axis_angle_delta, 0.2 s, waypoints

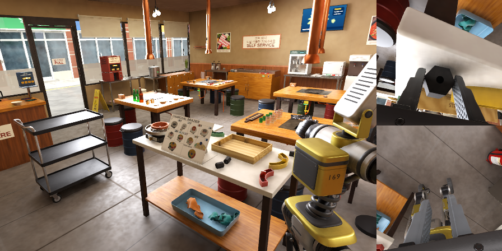R 381 -133 432, 1 0 -100, 0 -100 0, 24. L 321 670 21, -55 44 -71, -63 -78 0, 40. Base. Camera -690 -719 798, 15 93 -33, 99 -17 -3

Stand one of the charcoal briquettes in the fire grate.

right position: 0.0 0.0 0.0
left position: 0.0 0.1 2.5; rotation: -0.17 -0.22 0.96 1.3; gripper: 3.0
